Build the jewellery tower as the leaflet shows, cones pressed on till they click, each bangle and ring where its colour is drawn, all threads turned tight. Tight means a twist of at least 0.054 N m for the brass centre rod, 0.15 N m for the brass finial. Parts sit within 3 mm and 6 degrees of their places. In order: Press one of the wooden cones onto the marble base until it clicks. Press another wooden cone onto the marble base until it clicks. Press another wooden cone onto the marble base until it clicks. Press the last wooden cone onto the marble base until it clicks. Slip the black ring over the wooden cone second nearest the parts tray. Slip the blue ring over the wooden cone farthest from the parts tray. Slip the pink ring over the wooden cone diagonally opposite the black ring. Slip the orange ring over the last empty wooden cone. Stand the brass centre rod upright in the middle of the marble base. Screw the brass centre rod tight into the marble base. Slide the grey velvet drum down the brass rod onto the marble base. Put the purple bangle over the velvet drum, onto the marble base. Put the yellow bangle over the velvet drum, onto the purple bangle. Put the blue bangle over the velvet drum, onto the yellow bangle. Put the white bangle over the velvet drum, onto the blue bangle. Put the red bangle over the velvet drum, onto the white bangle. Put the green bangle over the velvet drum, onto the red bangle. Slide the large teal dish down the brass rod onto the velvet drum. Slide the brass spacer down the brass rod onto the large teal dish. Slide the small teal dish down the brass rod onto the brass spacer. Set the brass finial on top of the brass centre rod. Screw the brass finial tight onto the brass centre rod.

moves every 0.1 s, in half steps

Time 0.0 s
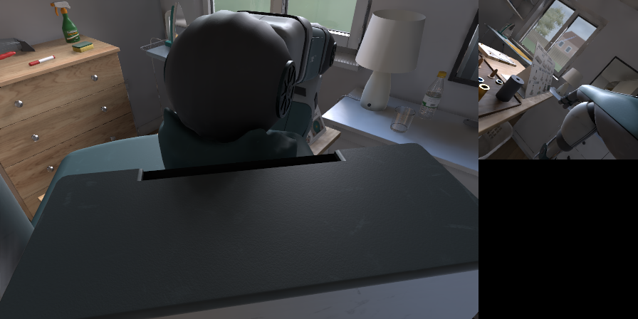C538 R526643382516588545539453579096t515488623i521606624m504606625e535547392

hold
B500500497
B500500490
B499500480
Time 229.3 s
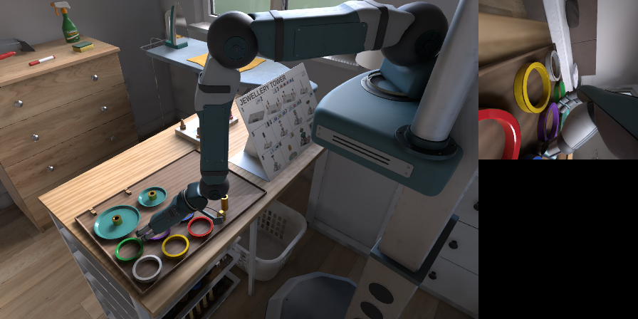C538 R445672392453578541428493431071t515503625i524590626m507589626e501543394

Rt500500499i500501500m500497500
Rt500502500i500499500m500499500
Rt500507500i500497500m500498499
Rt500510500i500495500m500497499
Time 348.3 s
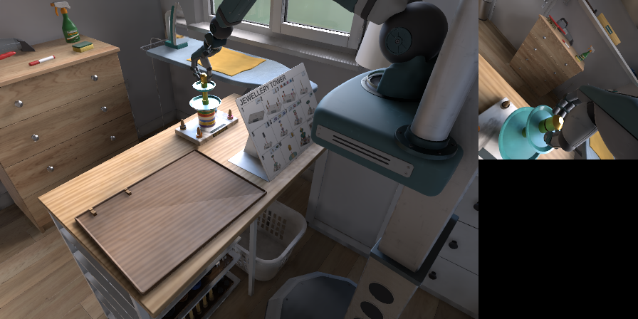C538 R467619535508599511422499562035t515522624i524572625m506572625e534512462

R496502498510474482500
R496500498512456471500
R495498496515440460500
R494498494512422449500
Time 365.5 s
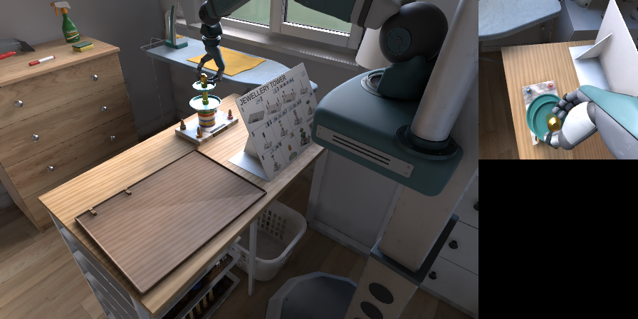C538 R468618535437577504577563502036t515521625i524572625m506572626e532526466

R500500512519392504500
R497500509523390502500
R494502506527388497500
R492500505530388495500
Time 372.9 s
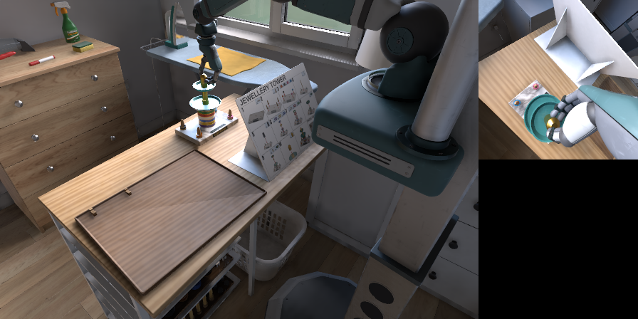C538 R469618534451580535565560453020t513529624i524562624m507566624e529528465

hold
Rt502508498i499498499m500496499
Rt500501500i500499500m500499500
Rt500498500i500502500m500502500
Rt500496500i500504500m500505500
Rt501493500i500508501m500508501
Ri500509501m500508501
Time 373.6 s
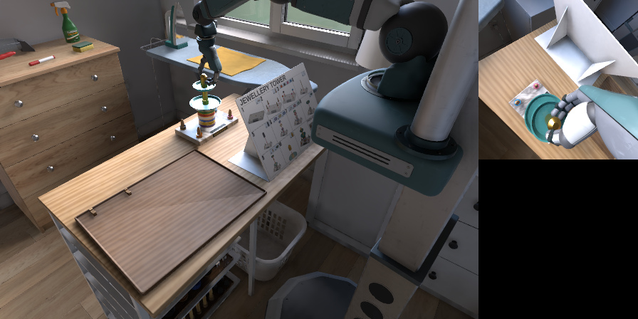C538 R468619535451580535565560454029t513525624i524567625m507571625e529529465

Rt502496500i500508501m500502501
Rt501499500i500503500
R500500500500492500500t501500500
R501500502500478500500i500499500m500499500
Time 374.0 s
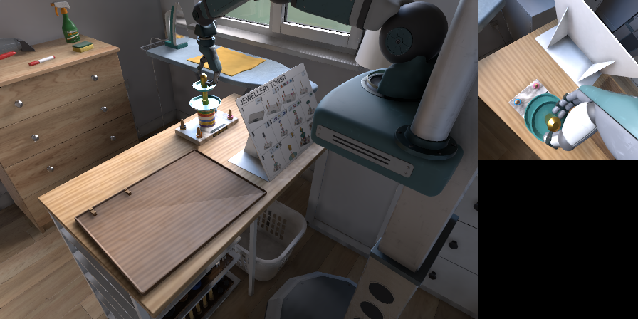C538 R468619535450580534566560455037t515521624i524573625m507573626e529529465

R503500505503458501500
R504500507505438504500
R505500508508420505500
R504500509512404504500
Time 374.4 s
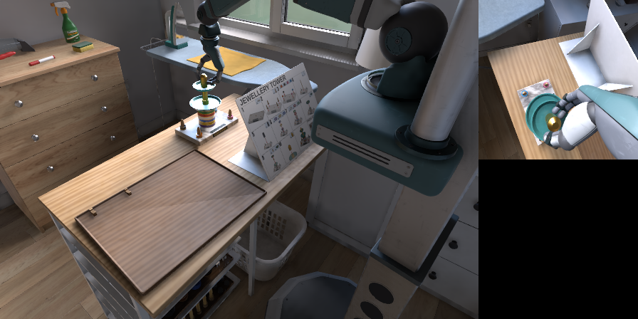C538 R468619535439578513577563487036t515521624i524573625m507573626e531526466

R502500511517396504500
R498500511521392503500
R497500509524388501500
R493500507528388496500
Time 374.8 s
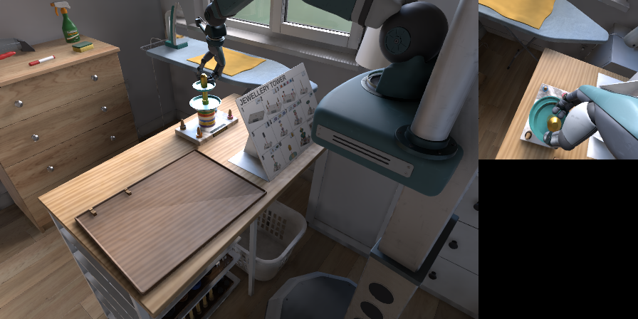C538 R468619536442578476560561552036t515521624i524572625m507573626e534524467

R491502504529388493500
R491502501531388489500
R490502499532388487500
R489502498532388484500
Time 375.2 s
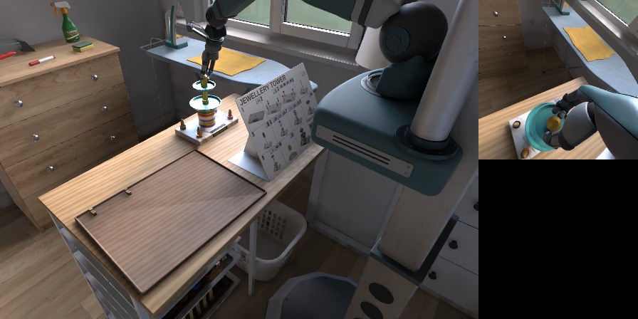C538 R468619536476588460503542591036t515521624i524572625m507573626e534525468

R488502496532386479500
R488502493530386476500
R490500492528386473500
R491500489525386469500
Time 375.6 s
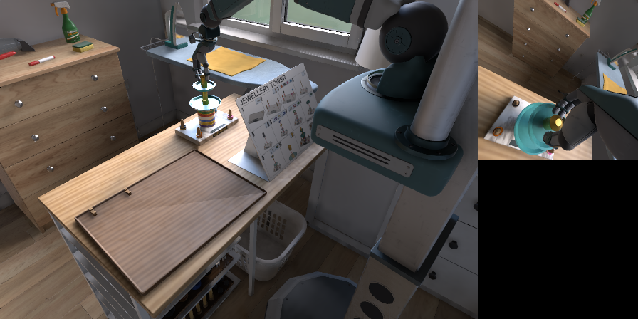C538 R467620535519596478438529573036t515521624i524572625m507573626e531527466

R491500489522384467500
R494498490518384465500
R495498489513384465500
R498498489512384466500
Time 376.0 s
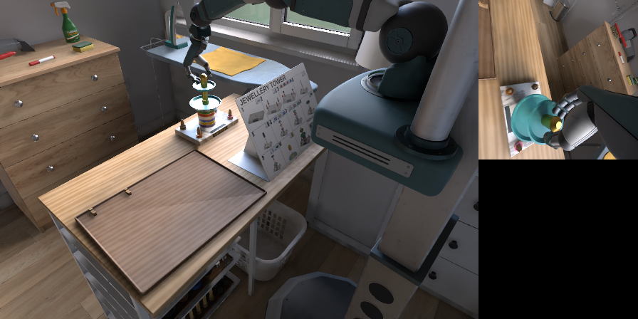C538 R467620535543588519410542510036t515521624i524572625m507573626e528532464

R501498490507384467500
R502496489504384469500
R506500491500384471500
R510498494499384472500
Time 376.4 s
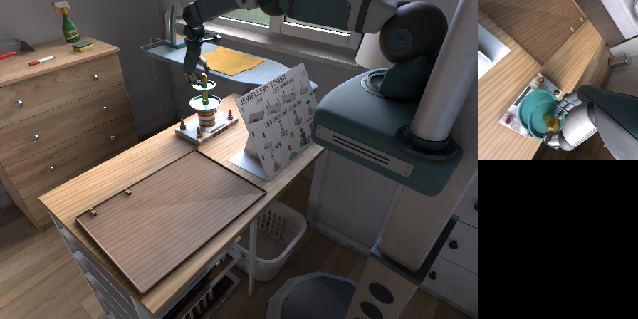C538 R466619534529578556442561446036t515521624i524572625m507573626e526536463

R512498497497384476500
R512498500494386480500
R513500501495394484500
R511502502495408489500
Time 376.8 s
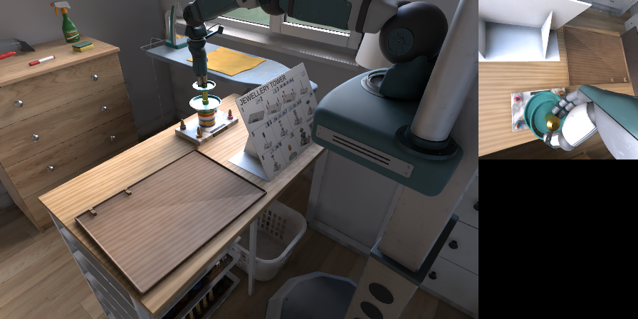C538 R467619534491578562508563423036t515521624i524572625m507573626e526534463

R509500503496428493500
R507500503498446497500
R504500502499466498500
R501500502500484500500
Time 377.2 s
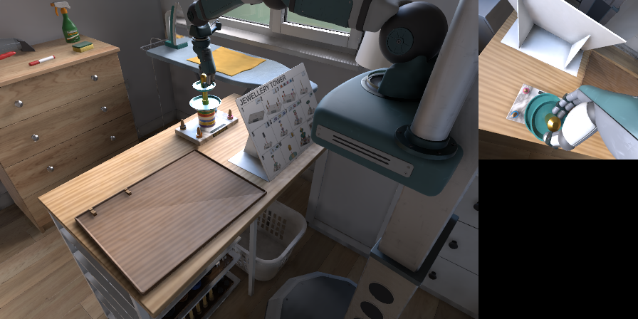C538 R468619534469580552540561431036t515521624i524572625m507573626e528532464

R500500500
R500500500500500500500
hold
hold
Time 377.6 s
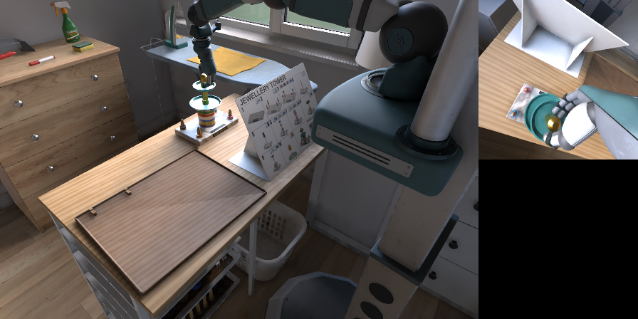C538 R468619534468580551542561432036t515521624i524572625m507573626e528532464

Rt500505500i500495500m500494500
hold
Rt500505500i500495500m500494500
Rt500504500i500495500m500499500
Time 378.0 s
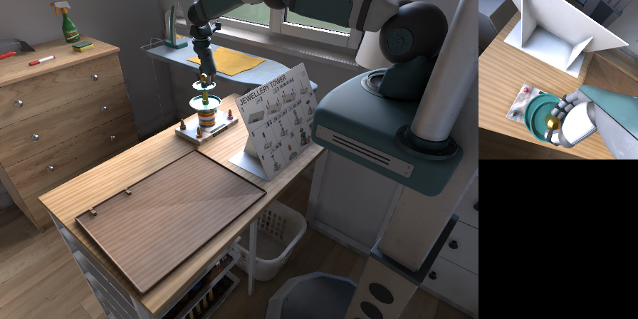C538 R468619534468580551542560432027t515526624i524567625m507569626e528532464

Rt500504500i500495500m500500499
Rt500501500i500499500m500498499
Rt500506498i499497499m500494498
hold
R497500499500508500500t501508498i499495499m499494499
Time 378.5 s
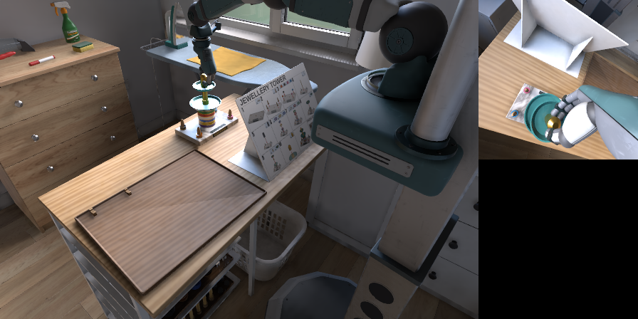C538 R468619534469580552541560432024t515527624i524566626m507567625e528532464

R496498498501524502500t501509498
R495500496502542503500t501510498i500494498m499494498
R493500497503562505500m500493497
R491500497504582507500t501511497i499493498
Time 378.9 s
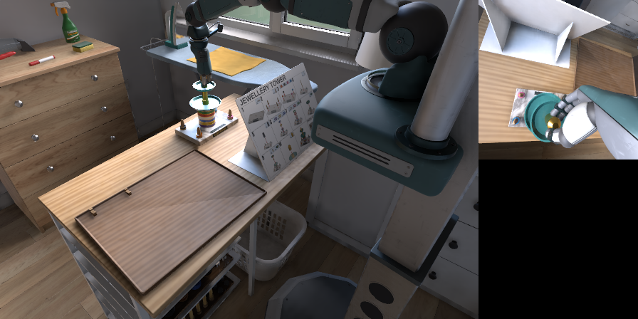C538 R468619534487578561514562423023t514528624i524565625m506567626e527533463

R487498499505598511500t502513497
R487498501506608517500
R488498503507614522500t502515496i499493498m499491497
R488500508505616526500
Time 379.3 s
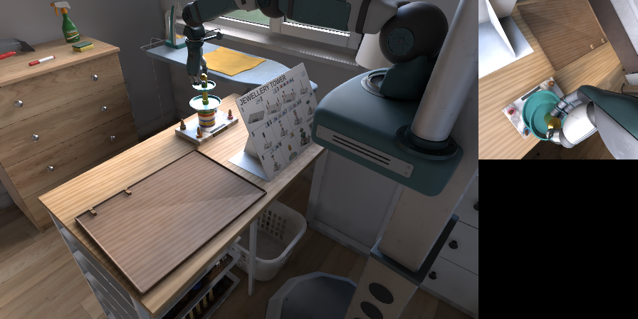C538 R467619534526578558449562440023t513528624i524565625m507567626e526537463

R490500511501616528500
R493500512499616532500t506515496i498492498m499490496
R499502513496618534500
R503506512492618536500
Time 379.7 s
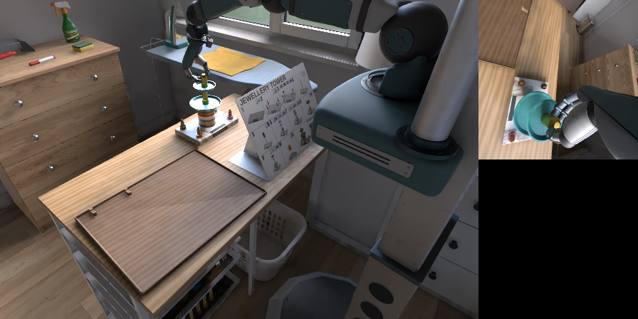C538 R467619535544587524411545501020t514529624i524564625m506564625e527534464

R505508511489616535500
R506510510484616534500
R508512509479616535500
R509514506476616532500
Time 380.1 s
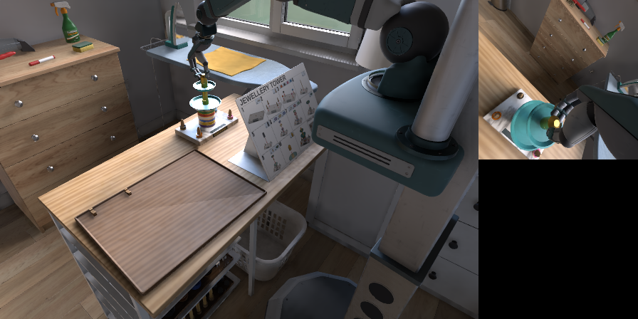C538 R467618535523596483431529567018t514530623i524564625m506563625e531528466

R510516505473614529500
R509516503471614526500
R510514501470614524500m500496499
R509512499468614521500
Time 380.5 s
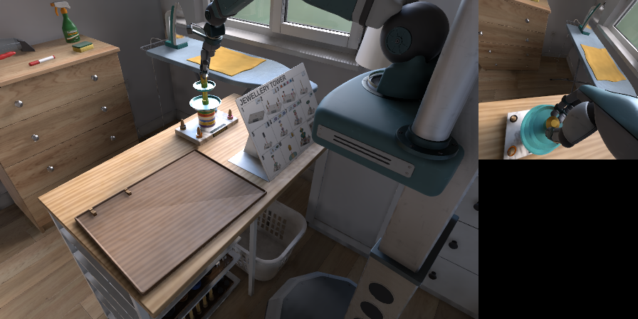C538 R468618536480590461494539592019t515529624i524563625m506563624e534524467

R508512497468612516500
R508510495467612512500
R507508493467612507500
R503506491469612503500t504517495i499497499
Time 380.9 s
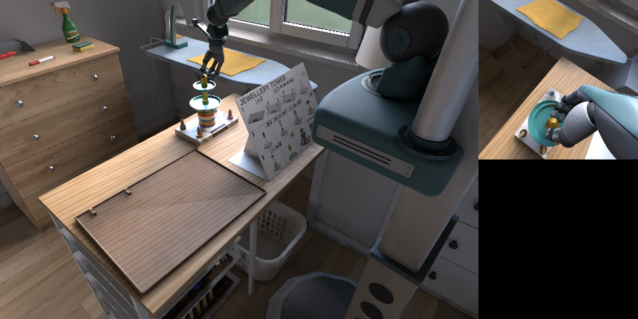C538 R469618536444579473555559560020t514527624i523561624m506564624e534523468

R501506487472612501500
R497506485476610499500t502516495i500497499m500494498
R493506485479610497500
R491506487483602496500
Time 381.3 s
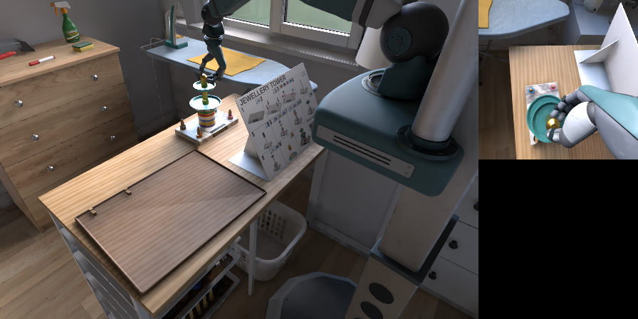C538 R469618535437577510577563494020t512528624i524561624m506566624e532524466

R491506489488590496500
R490506492492572495500t505515496m500492498
R491506494496554498500
R492506495499534498500
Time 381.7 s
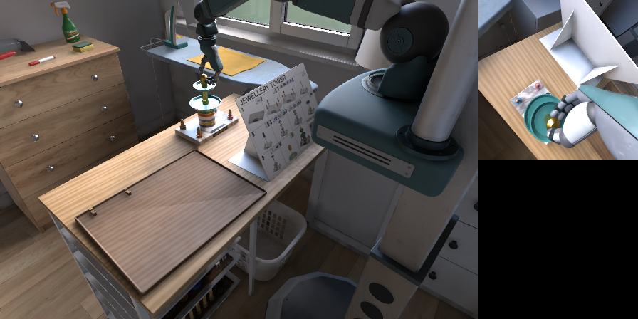C538 R469618534449579533566561456020t513529624i524562624m507566625e530528465

R494508499500516500500
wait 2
Rt504510497m499493498
Rt501504500i500499500m500498500
Rt500499500i500501500m500501500
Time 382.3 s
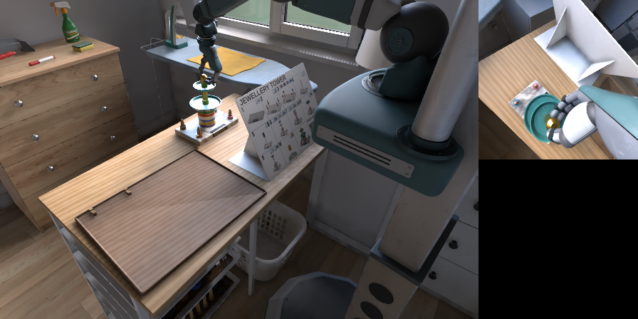C538 R469618534451580536565561453020t513528624i524562624m507566625e529528465

Rt500497500i500504500m500504500
Rt500495499i500505500m500506500
Rt501493500i500508501m500507501
Rt502495500i500509501
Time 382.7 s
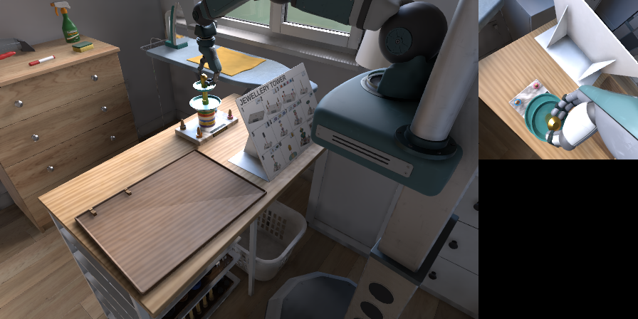C538 R468619535451579536565561454030t513523624i524567624m507570624e529529465

Ri500509501m500506501
R500502500499496498500i500505501m500502501
R501500502500484500500t501500500i500499500m500499500
R504500502501468502500m500497500
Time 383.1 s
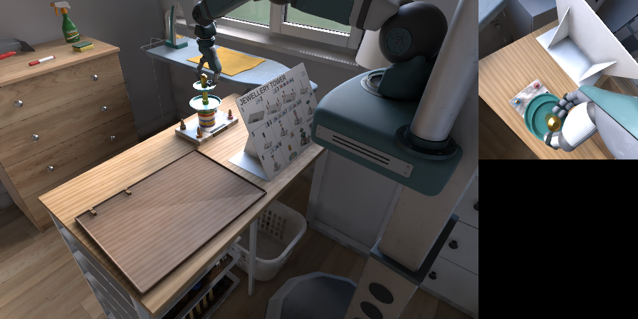C538 R468619535449580533567560457038t515521624i524574626m507574626e529529465

R505500504504448502500
R504498507507430503500
R502498511509412503500
R503500512514398503500
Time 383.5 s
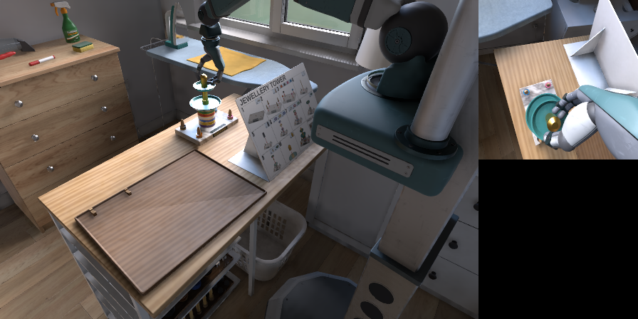C538 R468619535438578509577563494036t515521624i524572625m507572625e532526466

R501502513519392504500
R498500511523390502500
R494500506525388498500
R492500505528388496500
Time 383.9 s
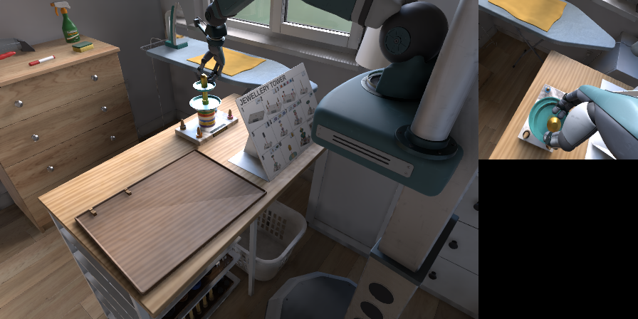C538 R468619536445579472555559559036t515521624i524572625m507572625e534524468

R489502502532388494500
R490502499533388488500
R489502498532388484500
R489504498533388481500
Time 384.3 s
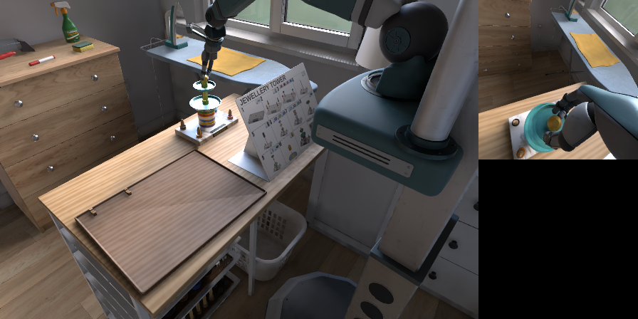C538 R467620536481590460494539592036t515521624i524572625m507572625e534525467

R490504495531386478500
R488500493529386474500
R489500490525386469500
R491500489523386469500
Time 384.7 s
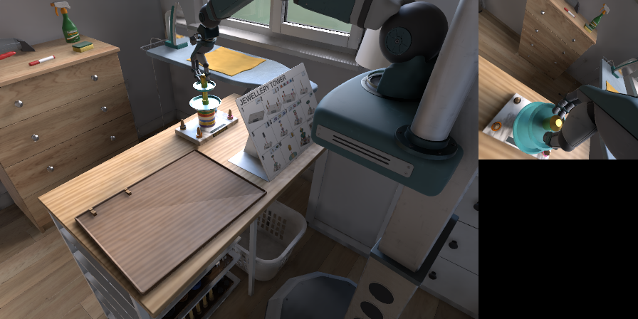C538 R467620535524596483431529566036t515521624i524572625m507572625e531528466

R494498490519386466500
R495496489516384466500
R497498488513384465500
R498498489509384466500
